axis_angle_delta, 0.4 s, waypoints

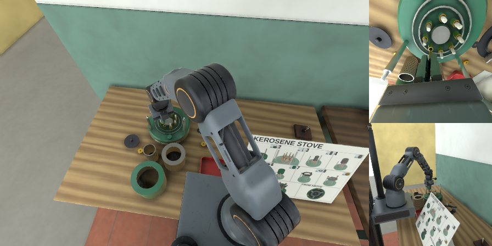R 423 348 146, -1 -1 -100, 57 -82 0, 6. Base. Head 9 58. Camera 8 178 820, 52 8 -85, 16 -99 0

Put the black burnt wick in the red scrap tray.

position: 0.0 0.0 2.0; rotation: -0.68 0.71 -0.17 0.1; gripper: 0.0
base: 0.0 0.0 0.0
